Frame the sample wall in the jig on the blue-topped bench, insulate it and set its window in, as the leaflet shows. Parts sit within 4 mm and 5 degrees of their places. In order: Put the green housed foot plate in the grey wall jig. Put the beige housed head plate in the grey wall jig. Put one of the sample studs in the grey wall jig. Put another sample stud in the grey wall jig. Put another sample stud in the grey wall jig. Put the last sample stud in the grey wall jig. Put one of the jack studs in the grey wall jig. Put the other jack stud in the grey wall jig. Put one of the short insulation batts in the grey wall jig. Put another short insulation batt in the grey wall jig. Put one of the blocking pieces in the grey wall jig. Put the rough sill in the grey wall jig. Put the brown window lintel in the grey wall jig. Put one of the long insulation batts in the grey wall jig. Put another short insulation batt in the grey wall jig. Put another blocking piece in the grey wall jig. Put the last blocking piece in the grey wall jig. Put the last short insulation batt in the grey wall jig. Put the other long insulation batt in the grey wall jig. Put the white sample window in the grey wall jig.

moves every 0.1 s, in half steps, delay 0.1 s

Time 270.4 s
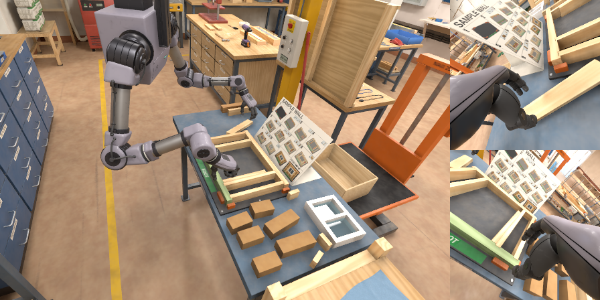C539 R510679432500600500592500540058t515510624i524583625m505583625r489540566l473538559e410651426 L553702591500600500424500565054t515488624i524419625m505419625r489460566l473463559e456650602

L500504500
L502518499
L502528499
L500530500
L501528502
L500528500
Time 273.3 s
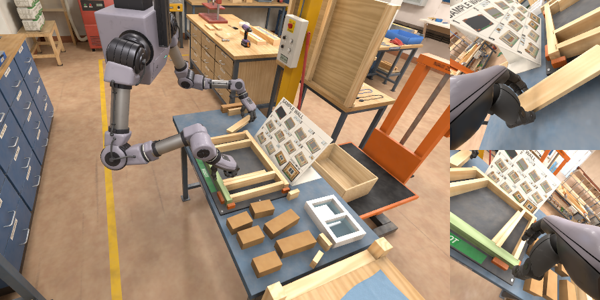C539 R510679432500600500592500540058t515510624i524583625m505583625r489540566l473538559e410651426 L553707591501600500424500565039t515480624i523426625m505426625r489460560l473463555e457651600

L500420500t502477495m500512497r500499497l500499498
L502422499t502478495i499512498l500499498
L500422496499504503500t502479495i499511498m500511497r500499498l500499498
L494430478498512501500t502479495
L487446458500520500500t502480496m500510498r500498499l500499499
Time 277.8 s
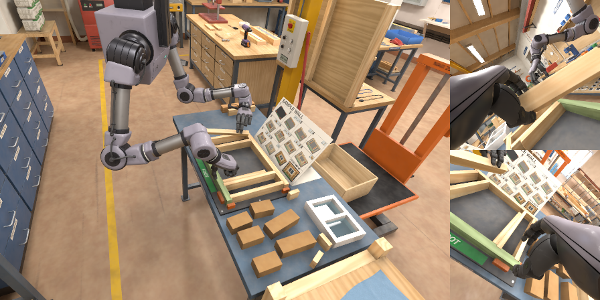C539 R510678434500600502591499542051t515514624i523580625m505580625r489540566l473538559e410651425 L530672504492570430508571570040t515481624i523427626m505427626r488457556l472460551e460655563

R501476539518472496500t500504500i500498500m500498500 Lt501480496m500509498
R502472543522470494500t501513498i500494499m500494498r500500498l500500498
R499472545523470492500t500499500i500498500m500497500r500500501l500500501
R499472545523470492500t500498500i500499500m500499500r500500501l500500501
R499474545520470491500t500506499i500496499m500496499r500500499l500499500
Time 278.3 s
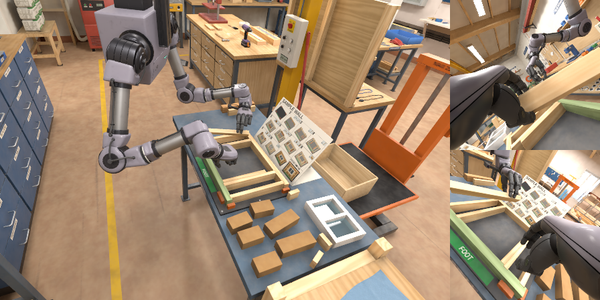C539 R509671445503598519576486563032t516524624i523571625m505571625r489540566l473538559e412647417 L530672504492570429508571570040t514481624i523427626m505426626r488457556l472460551e460655563

R501474546522470490500t500500501i500499500m500500501r500501500l500499500
R501474544521470488500t500503500i500498500m500498500
R501472544521470488500t499496501i500501501m500502501r500500501l500500501
R501474544520472486500 Lt503481496i499509498
R501474544520472486500i500501500
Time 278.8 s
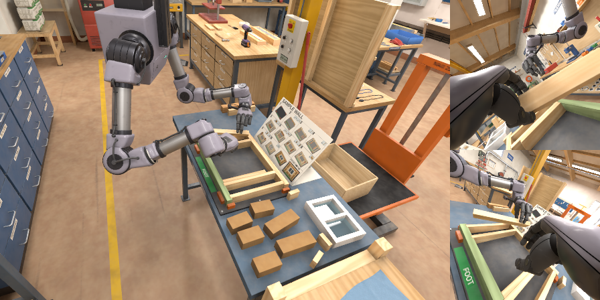C539 R509664458505593537555466577031t515524624i523570625m505570625r489540566l473537560e417646415 L530672504492570429508571570040t514481624i523427626m505426626r488457556l472460551e460655563

R499474545519472484500t500499500
R499474545521472484500
R499476545520474482500
R501476544518474483500
R501476546518474481500
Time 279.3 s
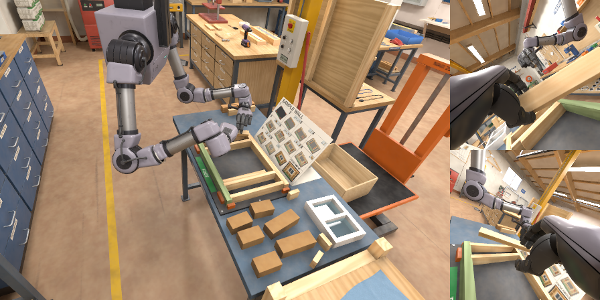C539 R509657470507584554528446580033t515523624i523571625m505571625r489540566l473537560e423649419 L530672504492570429508571570040t514481624i523427625m505426626r488457556l472460551e460655563

R501480550519476480500 Lt503480496i499510498m500509497
R501492555518478481500
R502512556513484485500
R506530555507490492500
R506542550503496496500
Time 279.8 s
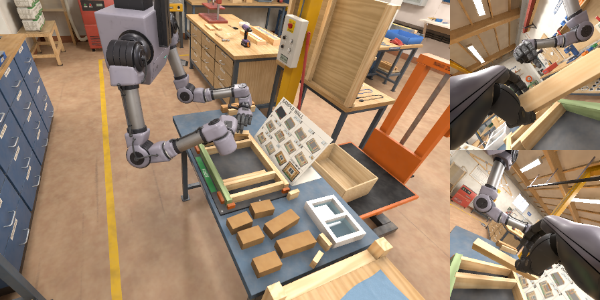C539 R510655485508574567503433574033t515523624i523571625m505571625r489540566l473537560e430654433 L530672504492570429508571570040t515481624i523427625m505426625r488457556l472460551e460655563

R505544544
R503540536
R504528527 Lt503479496
R502516514
R500504504500500500500
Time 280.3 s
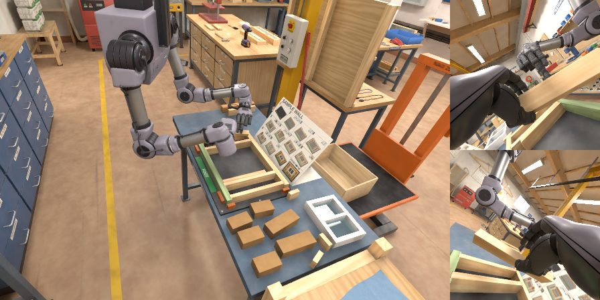C539 R511665495508573568502432573033t515523624i523571625m505571625r489540566l473537560e431658451 L530672504492570430508571570040t515481624i523427625m505426625r488457556l472460551e460655563

R500500500
hold
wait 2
R503510507500498500500
R505518515
R505520520500498500500
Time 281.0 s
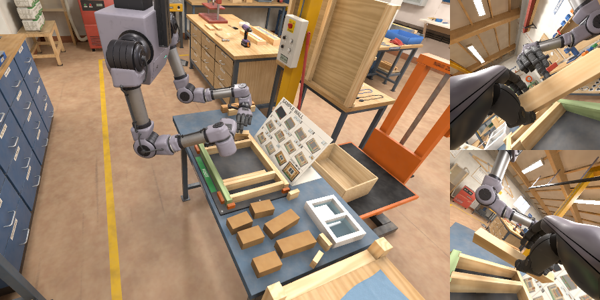C539 R511666495508573568502432573033t515523624i523571625m505571625r489540566l473537560e431658453 L530672504492570429508571570040t515481624i523427625m505426625r488457556l472460551e460655563

R501520517
R501516513
R501512511
R501506506
hold
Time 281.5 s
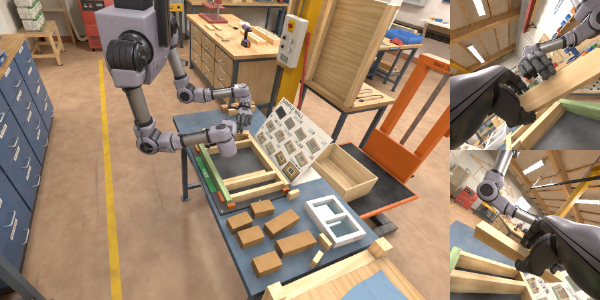C539 R512670499507573568501432573033t515523624i523571625m505571625r489540566l473537560e432658459 L530672504492570429508571570040t515481624i523427625m505426625r488457556l472460551e460655563

R500500500
hold
Rt500502500i500499500m500498500
Rt500505500i500495500m500494500
Rt500509500i499492500m500491500
Rt500511500i499490500m500490500
Rt500504500i500495500m500494500
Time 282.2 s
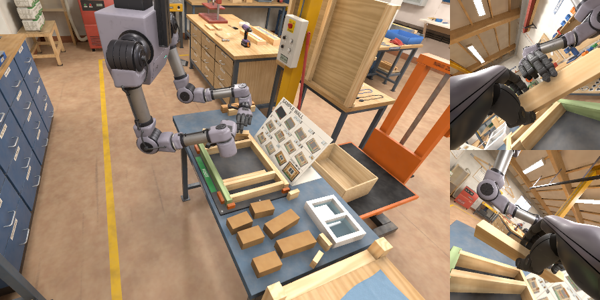C539 R512671500507573568501432573024t515527624i522566625m505566626r489540566l473537560e432658459 L530672504492570429508571570040t515481624i523427625m505426625r488457556l472460551e460655563

Rt500499500i500495500m500499499
Rt501511496i500496498m500494497r500500499l500500499
Rt502522492i499492497m500490495r500500497l500500497
Rt503527490i499490496m500487495
Rt503526490i499488496m500487494r500500497l500500497
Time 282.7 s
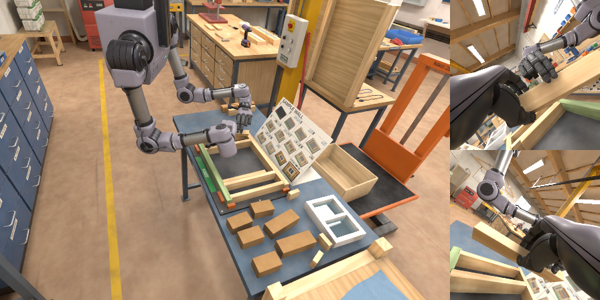C539 R512671500507573568501432573015t515531624i522561625m505562625r489540565l473537559e432658459 L530672504492570429508571570040t515481624i523427625m505426625r488457556l472460551e460655563

Rt503526490m500486494r500500497l500500498
Rl500500498
Rt503525490m500487494r500500497l500500498
Rt503523491i499489496l500500498 L500500500t502484497i500507499m500507499
Rm500488495r500501497l500501498 Lt501495500i500503500m500502500
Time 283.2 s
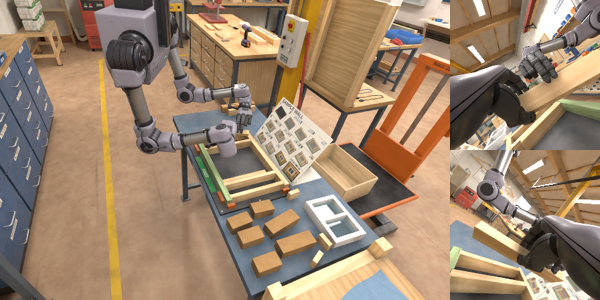C539 R512671500507573568501432573014t515533624i522561625m505562625r489540560l473537555e432658459 L530672504492570429508571570040t515481625i523427625m505426625r488457556l472460551e460655563

Rt503522492l500501498 Lt500501500i500499500m500499500
Rr500501498
Rt503521492r500501498l500501499 Li500499500
Ri499490496l500501499 Lt500500499i500499500m500499500
Rm500489495r500501499 Lt500502500i500497500m500497500
Lt500506500i501494500m500493500r500501503l500501502
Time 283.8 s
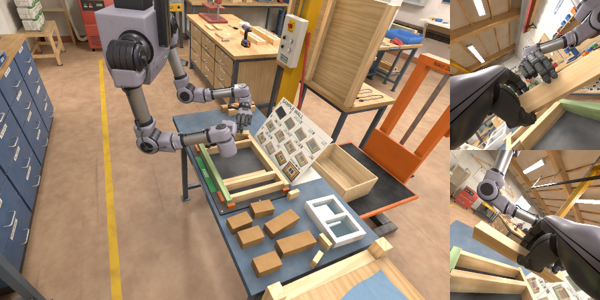C539 R512671500507573568501432573014t515532624i522561625m505561625r488542556l473539552e432658459 L530672504492570429508571570045t515484624i523424626m505424626r488457556l472460551e460655563

Rr500501500l500501499 Lt500507500i501493500m500493500r500503506l501502505
Lt500504500r500503506l501502507
Rt502523492i499489497m500488495 Lt500501500r500502506l500501505
Lr500500505l500500504
Lr500500503
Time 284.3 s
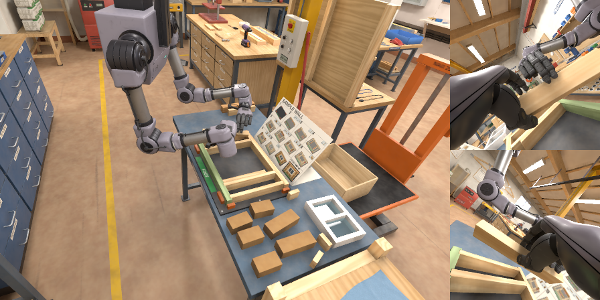C539 R512671500507573568501432573014t515533624i522562625m505561625r488543556l472540551e432658459 L530672504492570429508571570058t515490624i524417626m505417626r489460563l473462558e460655563

L501494506r500500502
Rt502521492m500489495 L500484515
L503476525
Rt502519493i499490496 L504468531
L505456544
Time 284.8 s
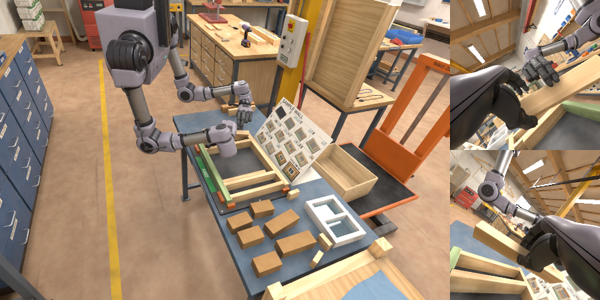C539 R512671500507573568501432573014t515533624i522561625m505562625r488543556l472540551e432658459 L531669508492570430508571570058t515490624i524417626m505417626r489460566l473462559e460655566

Ri499491497m500490496 L508444556
Rt502520493 L507450552
Rt502521492m500489495 L504462538500500500500
Ri499490496 L502480519
hold
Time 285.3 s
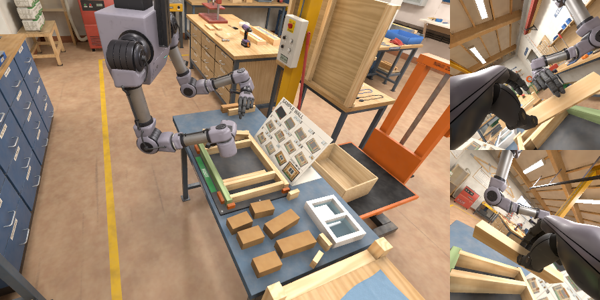C539 R512671500507573568501432573014t515533624i522562625m505562625r488543556l472540551e432658459 L532657519492571430508571570058t515490624i524417626m505417626r489460566l473462559e462654579

L500500500
Rt503522492i499489497
R499500498t503523491i499489496m500488494 L499500503
R500502487494500501500 L500504513506494504500
R502504471484502503500m500488495 L498510525512490507500
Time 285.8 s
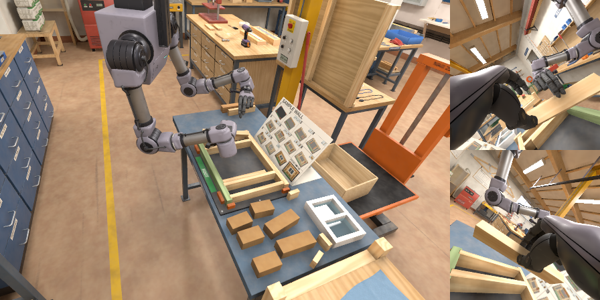C539 R512671499507573568501432574014t515532624i522561625m505561625r488543556l472540551e432658459 L532657520492571430507570571058t515490624i524417626m505417626r489460566l473462559e463653581

R501506455477504507500 L494516540519484513500
R502508444470506507500 L493518552523478516500
R502510437468506506500 L493522556525474517500
R502510437466506507500 L494522558525474515500
R502510437466506507500 L495520555524474513500
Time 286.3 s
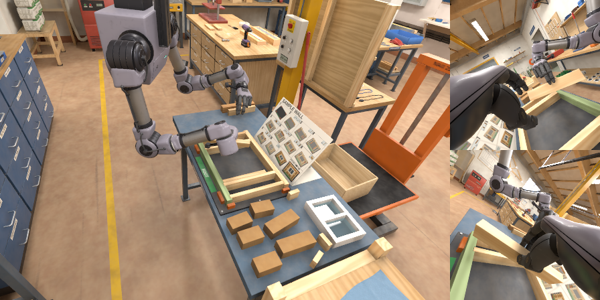C539 R512674485505588548508452588014t515533624i522562625m505561625r488543556l472540551e433658453 L531662533494582444485555582058t515490624i524417626m505417626r489460566l473462559e456654590

R503510439468506506500 L495520555526474512500
R503510439466508507500 L493522556526472512500
R503510439466508507500 L493522556525472511500
R501512440467506504500 L493522556524472509500
R501512440467506504500 L495522555526472508500
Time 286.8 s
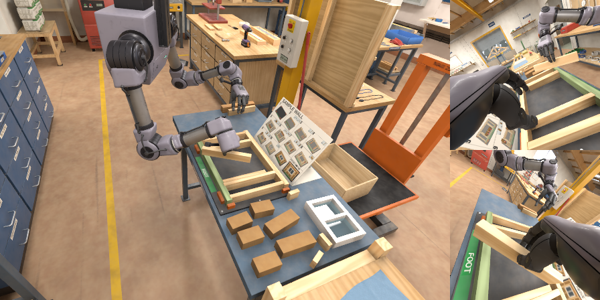C539 R512677470502598522515478596014t515533624i522562625m505561625r488543556l472540551e435657448 L529667547495591460461535585058t515490624i524417626m505417626r489460566l473462559e448652601

R501508451470506503500t502522492 L493522556525470506500
R502506466478504501500 L495522555524470504500
R500504482489502501500 L493522556524470504500
L494522554524470504500
R499500498498500501500 L494522554525470502500
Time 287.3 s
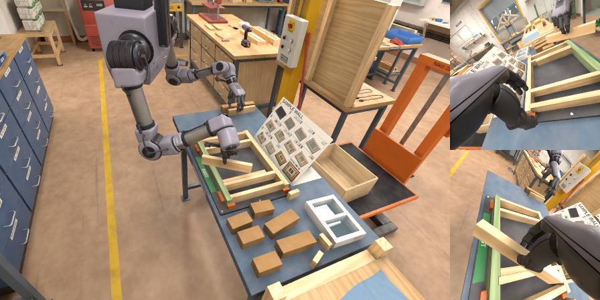C539 R513679457500600500520499598014t515533624i522561625m505561625r488543556l472540551e437657448 L528674564498598482435512575058t515490624i524417626m505417626r489460566l473462559e439650607

L494522554524472500500
L493518543520476500500
L496514533515482500500
L497508517509490500500
L499504507
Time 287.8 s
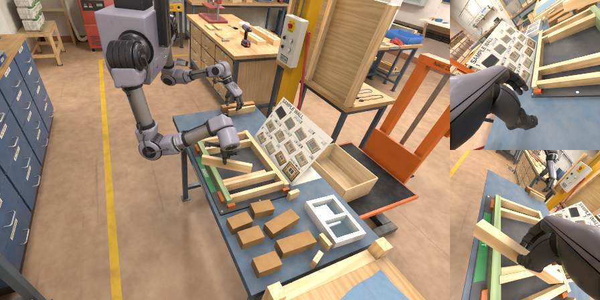C539 R513679457500600500520500598014t515533624i522561625m505561625r488543556l472540551e437657448 L526678577500600499420500560058t515490624i524417626m505417626r489460566l473462559e432651607

L500500500502500499500
hold
hold
R505500496500508500500
R510502489500518500500
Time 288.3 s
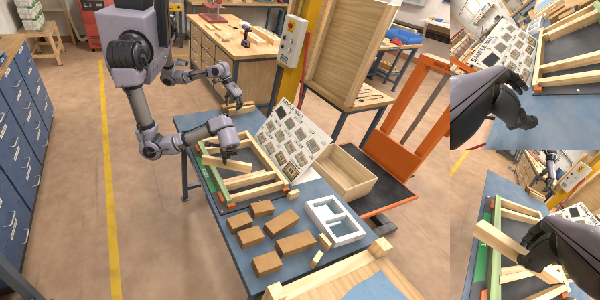C539 R513679457500600500520500598014t515533624i522561625m505561625r488543556l472540551e437657448 L526679577500600500420500560058t515490624i524417626m505417626r489460566l473462559e431651606

R513504481500528500500
R516504477500534500500
R518504476499538498500
R518504476499538498500
R516506477500538500500
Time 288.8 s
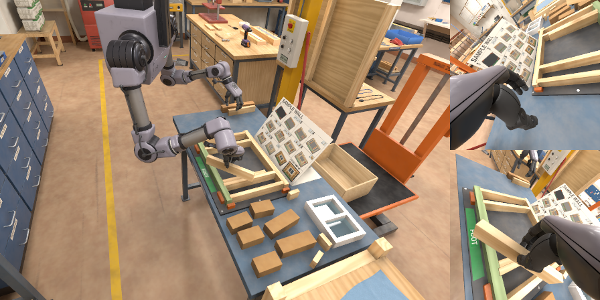C539 R517680452500600500547500588014t515533624i522561625m505561625r488543556l472540551e434656444 L526679577500600500420500560058t515490624i524417626m505417626r489460566l473462559e431651606

R517506475498538501500
R517504475497538499500
R516504477499538498500
R516506477499538498500t501521492
R518506476497536499500
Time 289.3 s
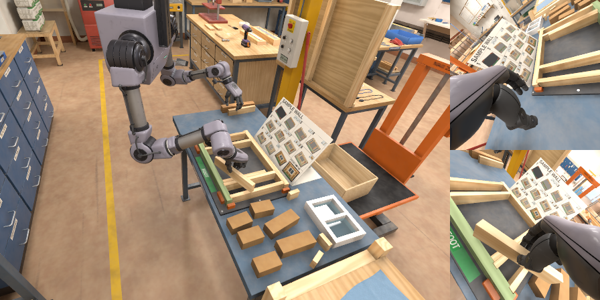C539 R521682445500600500575501566014t515533624i522561625m505561625r488543556l472540551e430657443 L526679577500600500420500560058t515490624i524417626m505417626r489460566l473462559e431651606

R518504476497536499500
R518504476499538498500
R518504476499538498500
R516504477498536501500
R518504476498538501500
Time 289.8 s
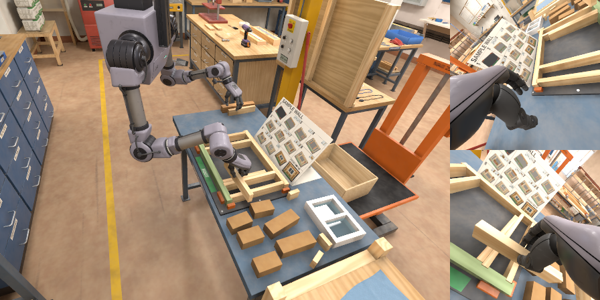C539 R526683439500600499593501537014t514533624i522561625m505561625r488543556l472540551e429657446 L526679577500600500420500560058t515490624i524417626m505417626r489460566l473462559e431651606

R517506475497538499500
R518506476499538498500
R518504476499538498500
R518504476497538499500
R518504476497538499500
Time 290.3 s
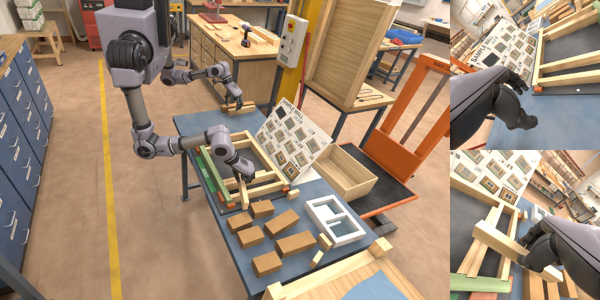C539 R531685432500600499600500503014t514533624i522561625m505561625r488543556l472540551e431658450 L526679577500600500420500560058t515490624i524417626m505417626r489460566l473462559e431651606

R516506477497536499500
R518506476497536499500
R518504476497538499500
R518504476497538499500
R518504476499538498500
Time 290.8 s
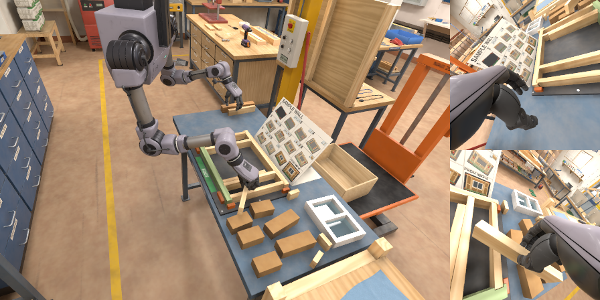C539 R535686426500600498595500468014t514533624i522561625m505561625r488543556l472540551e436657455 L526679577500600500420500560058t515490624i524417626m505417626r489460566l473462559e431651606

R518504476499538498500
R517506475498538501500t503522492
R518504476498538501500
R518504476497538499500
R518504476497538499500
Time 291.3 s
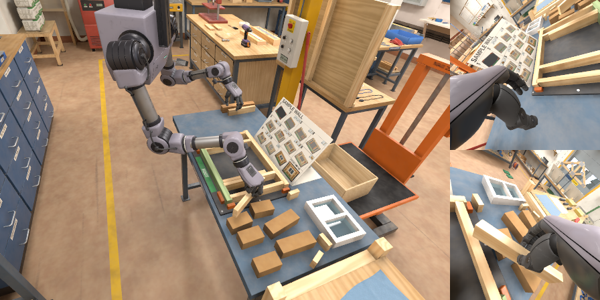C539 R540687420499600497578499438014t515533624i522561625m505561625r488543556l472540551e443656457 L526679577500600500420500560058t515490624i524417626m505417626r489460566l473462559e431651606

R516506477499536498500
R518504476499536498500
R517504475497538499500
R518504476497538499500
R513504481500530500500
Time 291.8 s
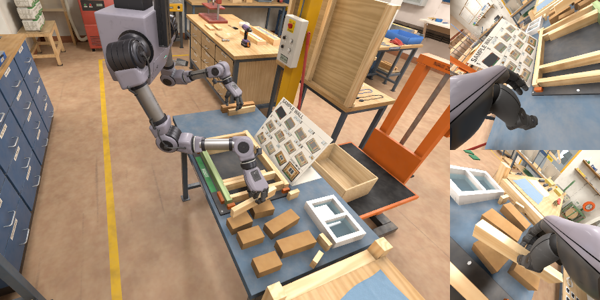C539 R544689413500600497552497415014t515533624i522561625m505561625r488543556l472540551e452653457 L526679577500600500420500560058t515490624i524417626m505417626r489460566l473462559e431651606

R509502487500522500500
R505500491
hold
hold
hold
B499502500
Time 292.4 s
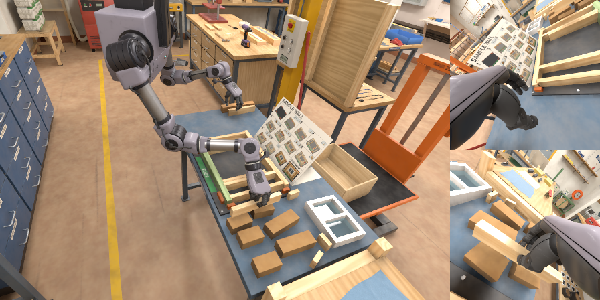C539 R546689410499600497540497409014t515533624i522561625m505561625r488543556l472540551e458651456 L526679577500600500420500560058t515490624i524417626m505417626r489460566l473462559e431651606

B497508499
L501500502 B495517499
R500502504500502500500 B492527499
B488536498
L499500503 B486544497
